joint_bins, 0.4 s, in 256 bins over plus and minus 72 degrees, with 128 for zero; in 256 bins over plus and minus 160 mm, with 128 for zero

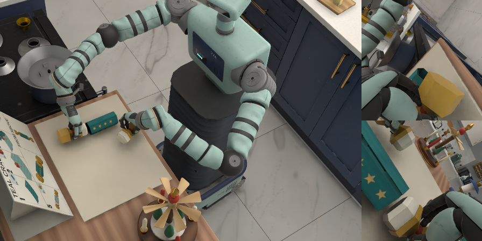R joints 80 32 -49 52 119 -75 -44, 665 -64 43, 22 8 -97, 6 99 10, 20, tips 13 22 104, 18 54 105, 4 55 105. L joints 65 47 -45 109 97 -75 7, 495 42 58, 16 -5 -99, -20 98 -8, 19, tips 13 -22 104, 18 -52 105, 4 -55 105. Torso joints 210. Base. Camera 1045 838 1433, -43 -42 -80, -79 60 11

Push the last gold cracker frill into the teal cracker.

128 128 128 128 128 128 128 17 128 128 128 128 128 128 128 128 128 129 121 123 135 133 127 121 15 128 128 128 128 128 128 128 128 128 128 128 128 128
